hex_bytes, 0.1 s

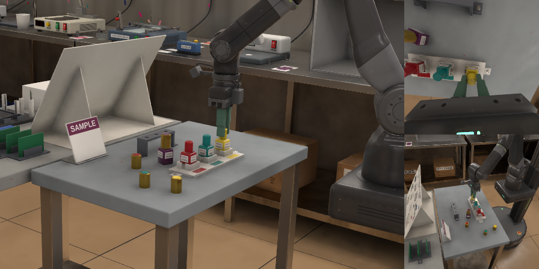R 72 459 1681, 0 100 0, 39 0 92, 19. Base. Camera 1330, 1 27 96, 100 -4 0

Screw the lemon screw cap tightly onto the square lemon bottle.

8008008007F87FA94EE0E800800800
